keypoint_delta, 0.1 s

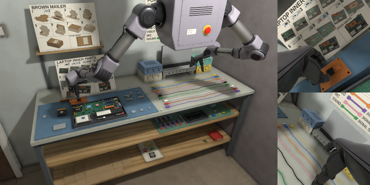R 472 642 1454, 0 100 0, -59 0 81, 96, tips 15 -12 123, 26 105 124, 5 106 125, -16 106 122, -40 102 103. L -443 751 1206, 0 100 0, 34 0 -94, 32, tips 15 -23 124, 23 -71 125, 5 -70 125, -11 -40 66, -27 -38 60. Base. Camera 814, 0 52 86, 100 0 0

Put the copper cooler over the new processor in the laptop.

Rt500500500i500500500m500500500r500500500 L500511500502500497498500505t500500500i500500500m500501500r500500500l500500500 B500500500
